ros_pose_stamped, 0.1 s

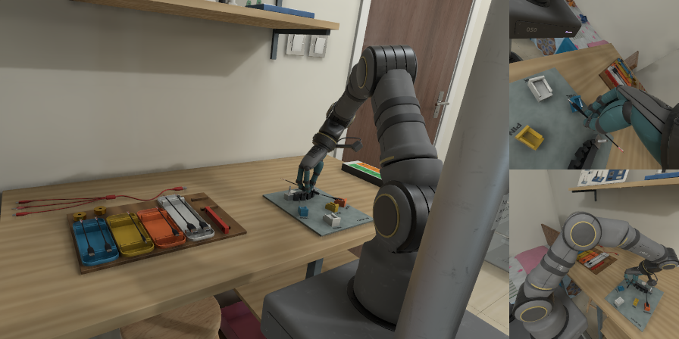R 433 -140 68, 2 -5 -100, -7 100 -5, 1, tips 13 33 104, 20 45 105, 6 46 105. Base. Camera -179 476 409, 77 -54 -33, -55 -83 9
pose: {position: {x: 0.4334, y: -0.1398, z: 0.0683}, orientation: {x: -0.036, y: 0.999, z: -0.023, w: 0.011}}
gripper: {position: 0.0007}
thumb: {thumb_x: 0.0125, thumb_y: 0.0326, thumb_z: 0.1044}
index: {index_x: 0.0201, index_y: 0.0453, index_z: 0.1054}
middle: {middle_x: 0.0057, middle_y: 0.0464, middle_z: 0.1053}
base: {forward: 0.0000, left: 0.0000, turn_left: 0.000}

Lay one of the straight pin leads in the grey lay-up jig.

pose: {position: {x: 0.4304, y: -0.1847, z: 0.0659}, orientation: {x: -0.040, y: 0.999, z: -0.027, w: 0.012}}
gripper: {position: 0.0000}
thumb: {thumb_x: 0.0133, thumb_y: 0.0339, thumb_z: 0.1040}
index: {index_x: 0.0196, index_y: 0.0448, index_z: 0.1055}
middle: {middle_x: 0.0055, middle_y: 0.0461, middle_z: 0.1045}
base: {forward: -0.0001, left: 0.0000, turn_left: 0.000}
